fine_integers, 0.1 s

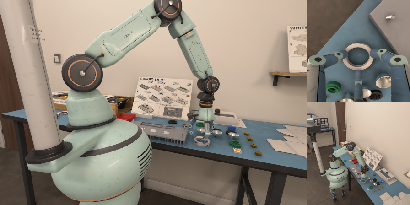R -431 -291 830, 0 0 -100, 28 -96 0, 56, tips 0 -36 146, 32 18 146, -31 18 146. Base. Camera -412 455 1150, 28 -93 -22, -95 -30 3
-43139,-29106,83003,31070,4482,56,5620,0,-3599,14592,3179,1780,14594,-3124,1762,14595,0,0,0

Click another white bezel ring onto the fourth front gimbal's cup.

-43073,-29027,83403,31083,4488,94,4144,0,-3071,14464,2197,1296,14377,-2150,1250,14375,23,-1,0
